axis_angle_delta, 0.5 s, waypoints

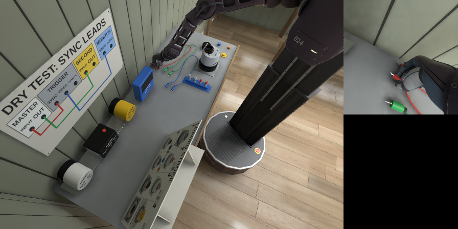R 395 -543 792, 3 1 -100, 19 -98 0, 8, tips 13 30 104, 19 51 105, 5 50 105, -8 33 53, -18 33 48. Base. Camera 811 158 1644, -31 -38 -87, -83 56 5

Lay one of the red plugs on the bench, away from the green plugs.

position: -0.1 0.0 1.2; rotation: 0.60 -0.26 -0.76 0.1; gripper: 0.0; thumb: 0.2 2.0 -0.8; index: -0.1 -1.0 -0.4; middle: 0.0 -1.0 -0.4; ring: 0.0 0.0 -0.4; little: 0.0 0.0 -0.4
base: 0.0 0.0 0.0
